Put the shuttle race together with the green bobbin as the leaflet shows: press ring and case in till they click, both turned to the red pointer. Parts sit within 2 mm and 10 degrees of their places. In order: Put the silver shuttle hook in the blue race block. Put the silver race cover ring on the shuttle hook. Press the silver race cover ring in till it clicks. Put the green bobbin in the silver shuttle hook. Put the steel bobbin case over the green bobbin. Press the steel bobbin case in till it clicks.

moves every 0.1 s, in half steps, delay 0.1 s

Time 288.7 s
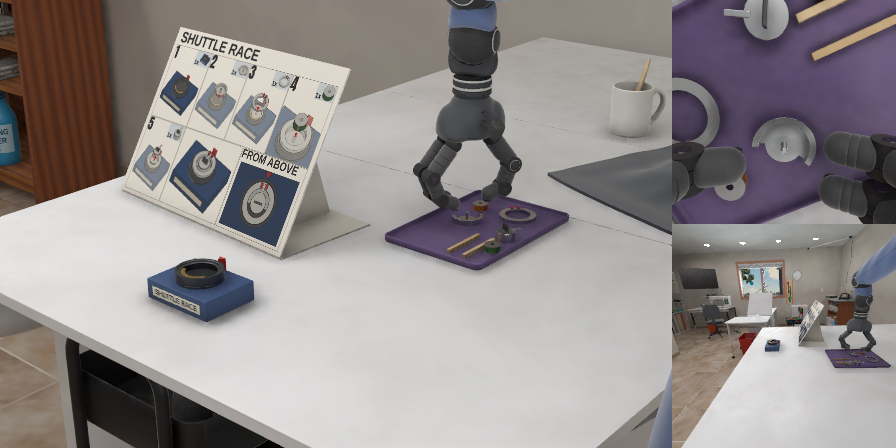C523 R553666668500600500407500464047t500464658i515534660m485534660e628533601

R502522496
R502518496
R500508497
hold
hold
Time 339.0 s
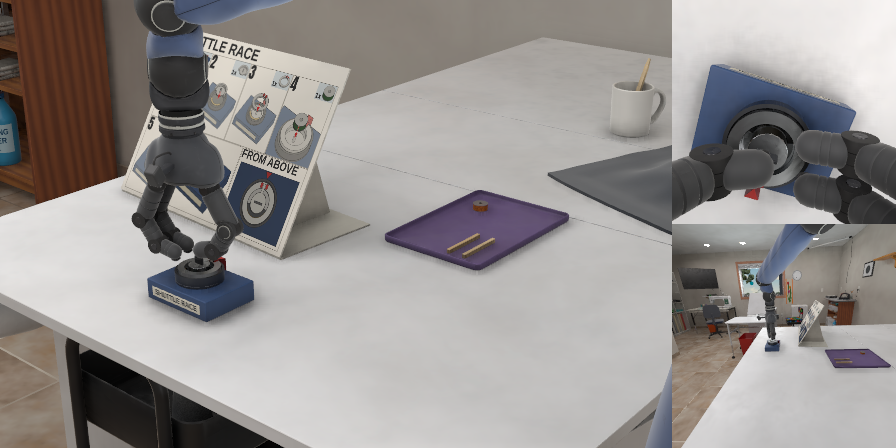C523 R450658601500600500411500545012t500482657i515517660m485517660e550534576

R500520497t500499503
R499518499t500499504
R499514499
R499506499t500499506
R499496499
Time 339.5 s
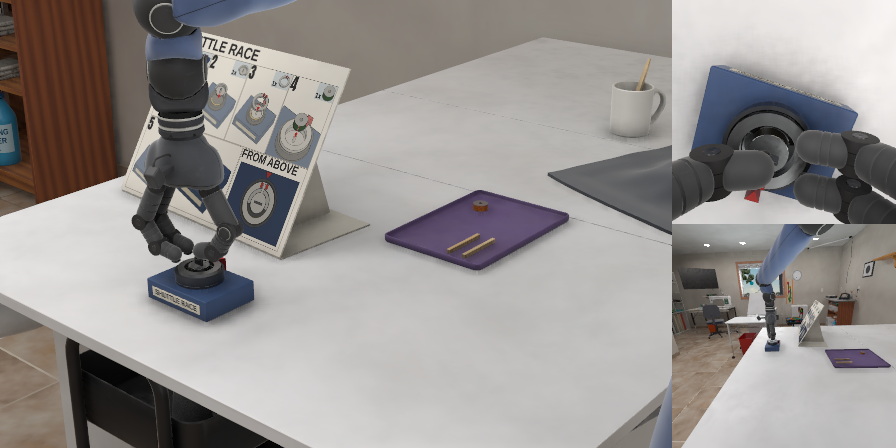C523 R450658601500600500411501545012t500482656i515517660m485518660e549535576

R500490497t500499505
R505488493501496501500t500494503i500504500m500504500
R510492485501490501500t500493502
R515496481500486500500m500503500
R515500481500486500500t500497499
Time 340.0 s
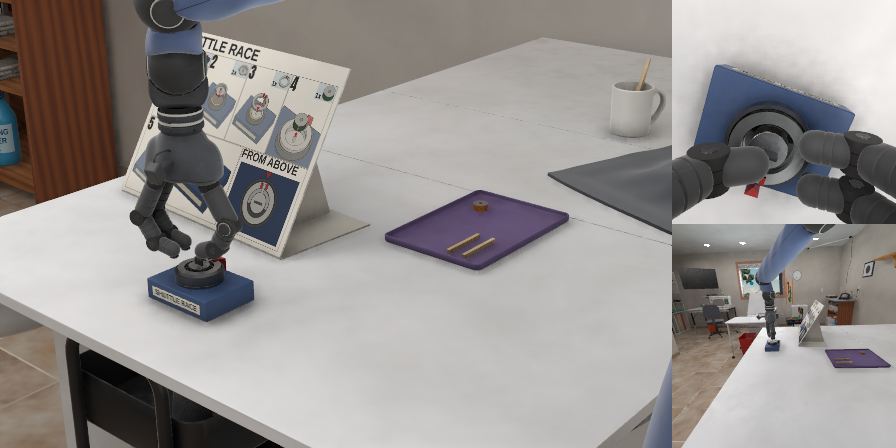C523 R450657600500600500409500541019t500478661i515519660m485520660e551532577

R510508488500490500500t500500498
R505514493t500502497
R500514497500498500500t500502498
Re489504494
hold
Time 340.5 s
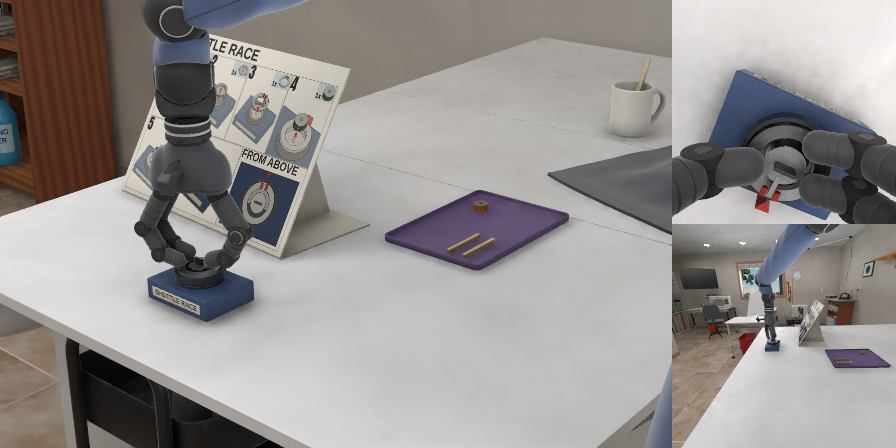C523 R452660598500600500406500534022t500476659i515521660m485521660e553533578

hold
Rt500505500i500495500m500495500
hold
R500498497t500505500i500495500m500495500
Rt500504500i500496500m500496500
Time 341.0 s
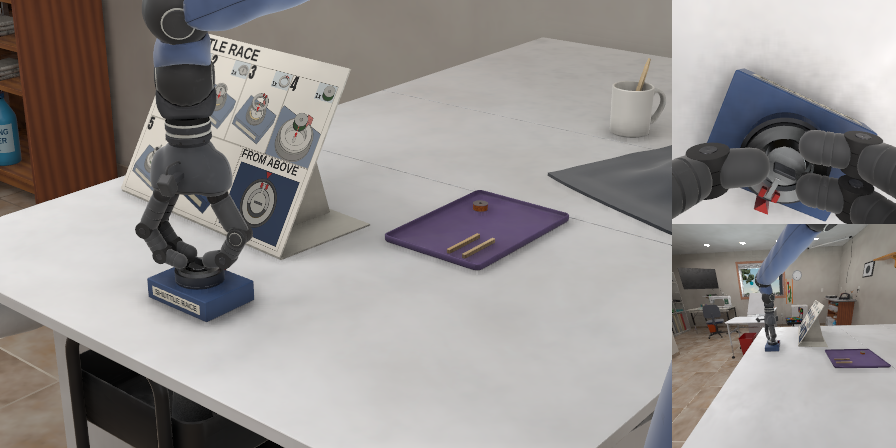C523 R453660598500600500406500534015t500480659i515517660m485518660e553532578

Rt500503500
Rt500499499i500500499m500499499
Rt500500498i500499499m500498498
Rt500502497i500498498m500496497
Ri500498499m500497498
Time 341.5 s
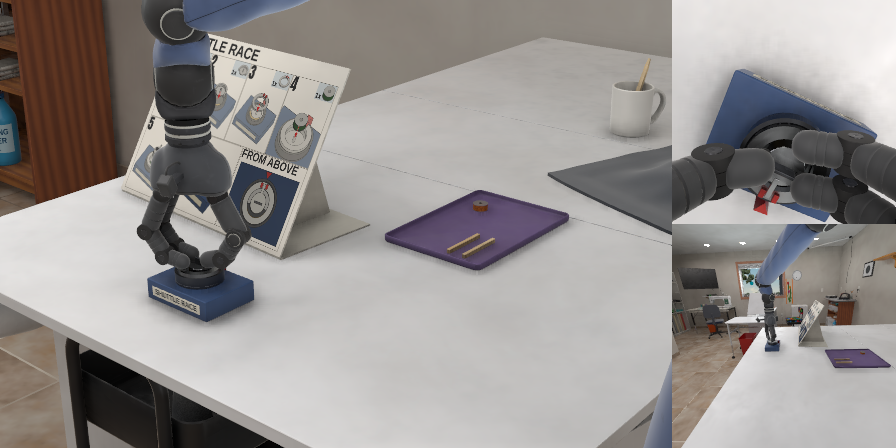C523 R452660598500600500406500534010t500482658i515514659m485515660e553532578

Rt500503499i500498499m500497499
R501494499
Ri500499500m500496499
R501492499i500499500
R500490497t500503499i500499500m500495498
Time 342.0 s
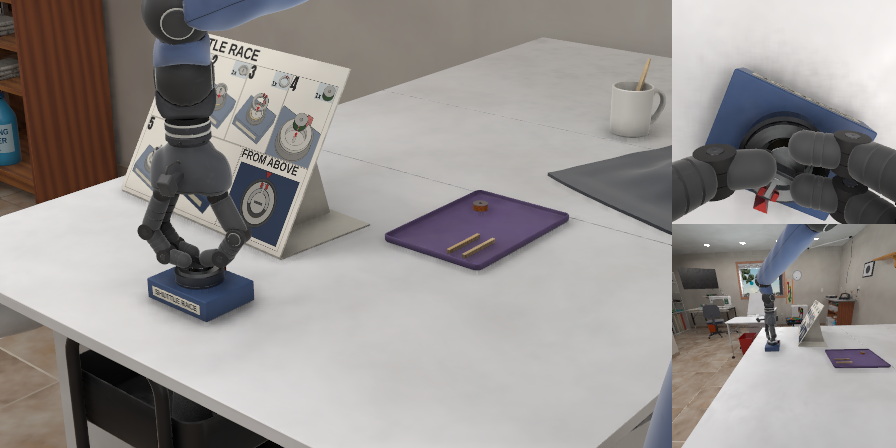C523 R453660598500600500406500534007t500484658i515512658m485515660e553532578

R500488497i500499500
R502488496i500499500m500495498
R502490496t500503499i500499500
Ri500499501
hold
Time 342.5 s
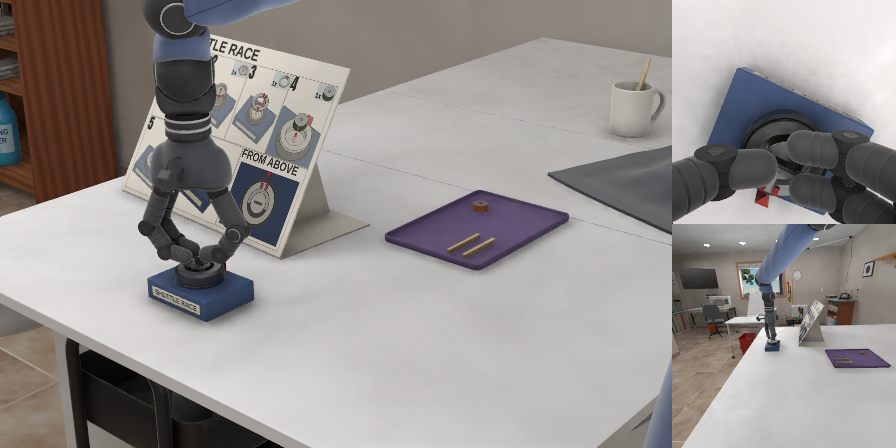C523 R453658598500600500406500534006t500484658i515511658m485514661e553531578

Rt500502500
Rt500501500m500496498
Rm500498499
R500498497t500500499m500501500
R500500497t500499499i500502500m500502500
Rt500497500i500504500m500503500
Rt500495500i500507500m500505500
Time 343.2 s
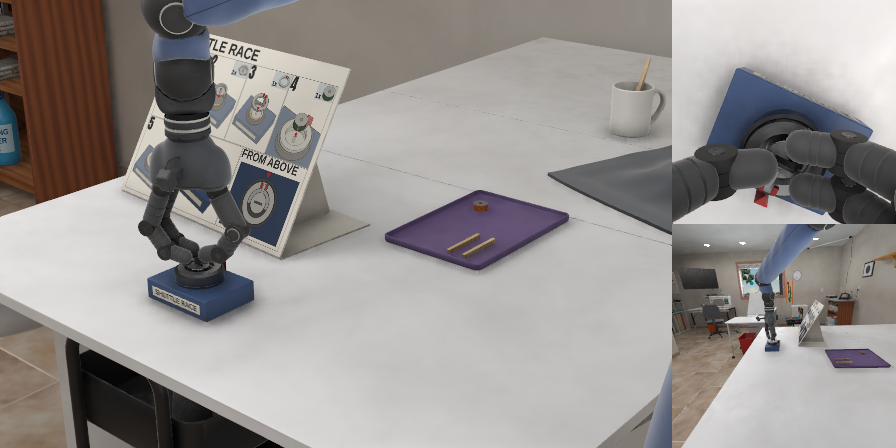C523 R452658598500600500406500534006t500484658i515510659m485515661e553531578

Rt500487501i500515501m500512500
R502488496t500481503i500521503m500519502
R502470496t500481508i500521508m500520508
R500448494i500515508
R498428489i500509506m500507505
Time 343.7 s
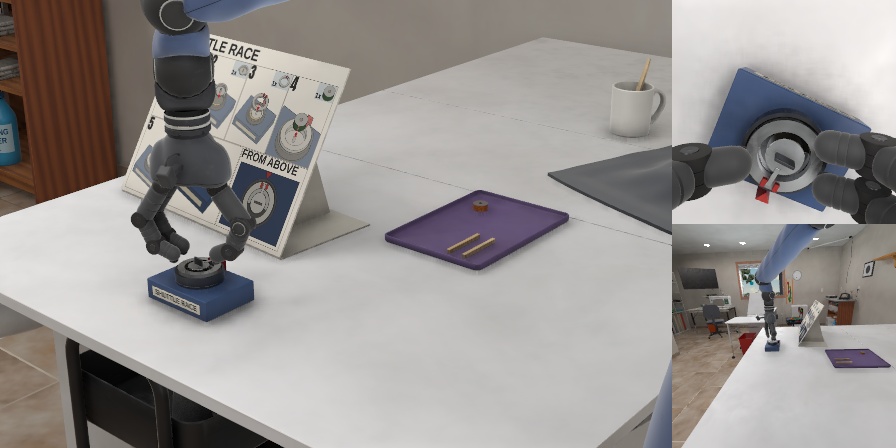C523 R453656598500600500406500534045t500465662i515532663m485533664e554530578

R491420473
R484422450t500499501e482460484
R478438435t500499501e475466479
R474452431t500500499
R478466441t500501499
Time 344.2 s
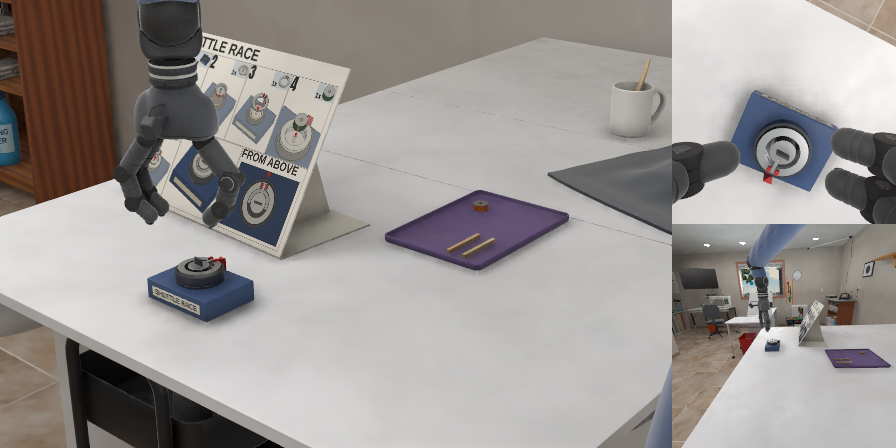C523 R449637589500600500406499534059t500459668i515540669m485540669e554519577

R486476456t500499500e479488484
R494486473t500499501e481488485
R498492489e483494488
Re493504495
hold
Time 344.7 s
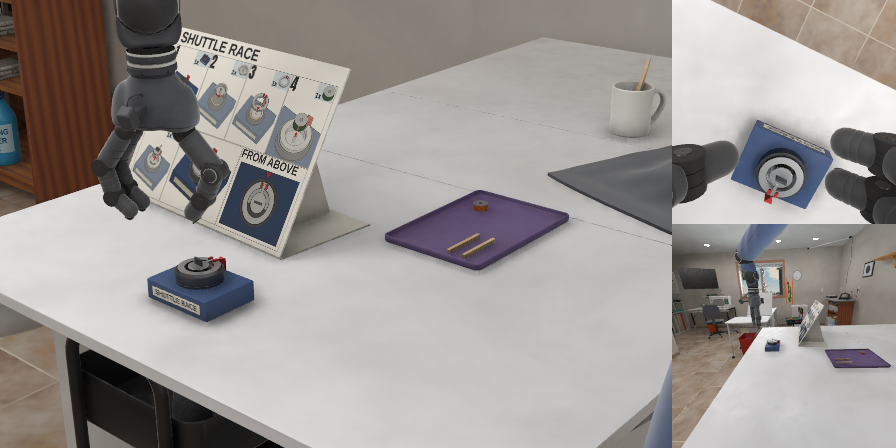C523 R446632579500600500406500534059t500458667i515540669m485540669e550514574

hold
hold
hold
hold
hold
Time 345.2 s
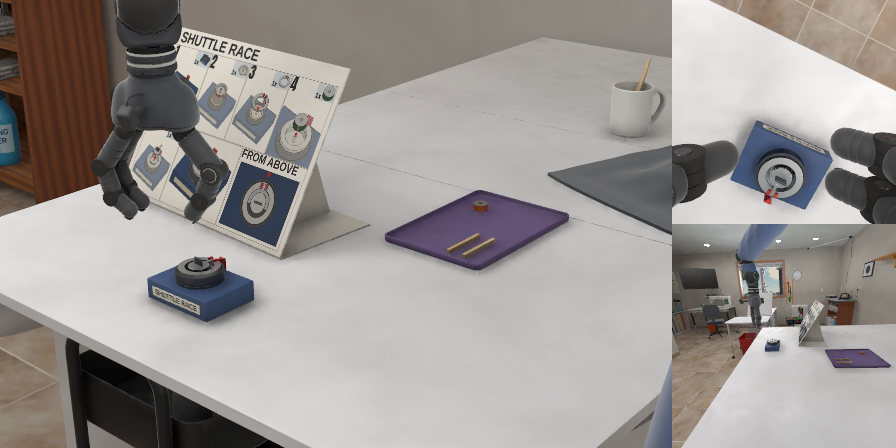C523 R446632579500600500406500534059t500458668i515540669m485540669e551514574

hold
hold
hold
hold
hold
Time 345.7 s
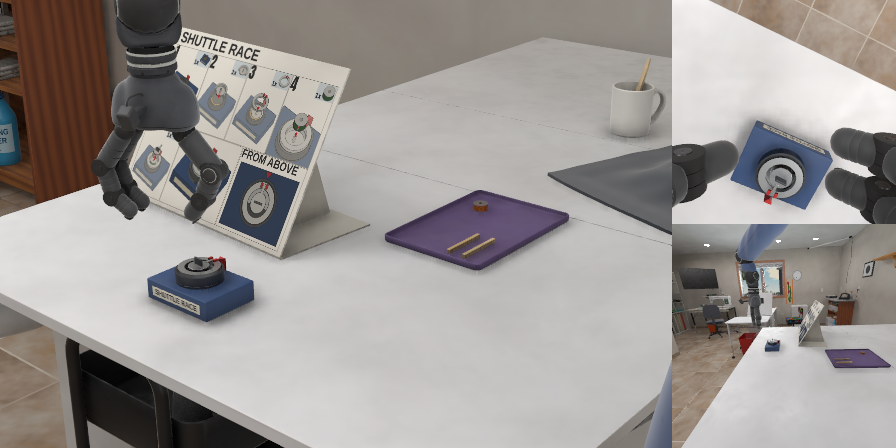C523 R446632579500600500406500534059t500458668i515540669m485540669e551514574

done
